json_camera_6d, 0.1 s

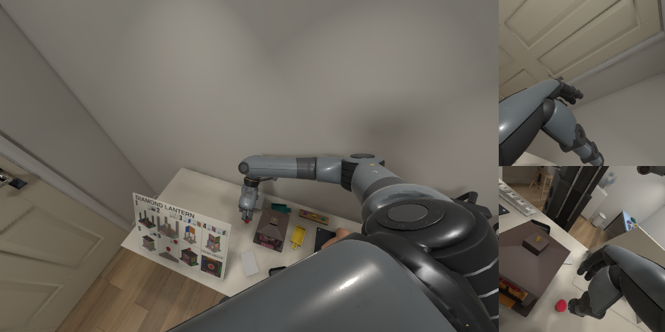R 6 197 762, 1 64 77, -33 73 -60, 46, tips 17 15 123, 26 78 125, 6 78 125, -13 40 66. L -523 102 198, 15 -79 59, 95 -3 -30, 96, tips 17 13 122, 29 -106 123, 6 -107 125, -18 -107 121. Base. Head -23 51. Camera 1665, 0 -63 -78
{"right": {"position": [0.006, 0.197, 0.762], "rotation": [0.944, 0.250, -0.217, -0.331, 0.727, -0.601], "gripper": 0.046, "thumb": [0.017, 0.015, 0.123], "index": [0.026, 0.078, 0.125], "middle": [0.006, 0.078, 0.125], "ring": [-0.013, 0.040, 0.066]}, "left": {"position": [-0.523, 0.102, 0.198], "rotation": [-0.257, -0.606, -0.753, 0.954, -0.035, -0.298], "gripper": 0.096, "thumb": [0.017, 0.013, 0.122], "index": [0.029, -0.106, 0.123], "middle": [0.006, -0.107, 0.125], "ring": [-0.018, -0.107, 0.121]}, "base": [0.000, 0.000, 0.000], "head": [-0.410, 0.889]}

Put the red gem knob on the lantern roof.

{"right": {"position": [-0.005, 0.217, 0.796], "rotation": [0.944, 0.253, -0.213, -0.331, 0.731, -0.596], "gripper": 0.047, "thumb": [0.017, 0.015, 0.123], "index": [0.026, 0.078, 0.125], "middle": [0.006, 0.078, 0.124], "ring": [-0.013, 0.040, 0.066]}, "left": {"position": [-0.522, 0.103, 0.197], "rotation": [-0.256, -0.605, -0.754, 0.954, -0.033, -0.298], "gripper": 0.096, "thumb": [0.017, 0.013, 0.122], "index": [0.029, -0.106, 0.124], "middle": [0.006, -0.107, 0.125], "ring": [-0.018, -0.107, 0.121]}, "base": [0.000, 0.000, 0.000], "head": [-0.409, 0.889]}
